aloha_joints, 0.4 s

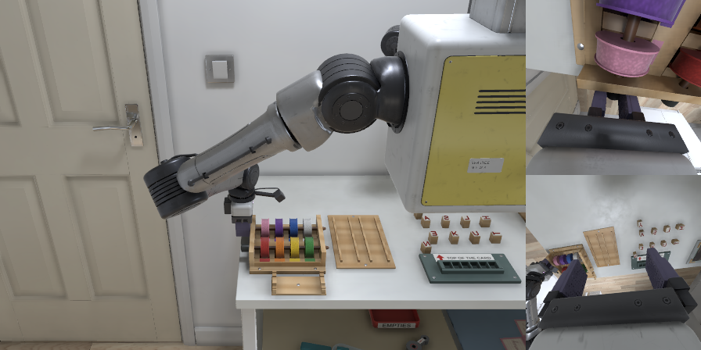R joints 75 9 -75 82 -107 100 -110, 541 32 329, 0 0 -100, 0 -100 0, 94. L joints 8 58 -37 97 53 -71 -64, 377 433 40, 0 0 -100, -100 1 0, 21. Torso joints 588. Base. Camera -732 363 824, 87 1 -49, 0 -100 -1
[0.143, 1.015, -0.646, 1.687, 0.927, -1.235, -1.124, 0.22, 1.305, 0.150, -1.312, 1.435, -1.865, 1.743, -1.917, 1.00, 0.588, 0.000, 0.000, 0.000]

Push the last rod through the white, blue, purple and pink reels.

[0.143, 1.014, -0.646, 1.689, 0.929, -1.236, -1.124, 0.36, 1.305, 0.151, -1.312, 1.435, -1.865, 1.743, -1.917, 1.00, 0.588, 0.000, 0.000, 0.000]
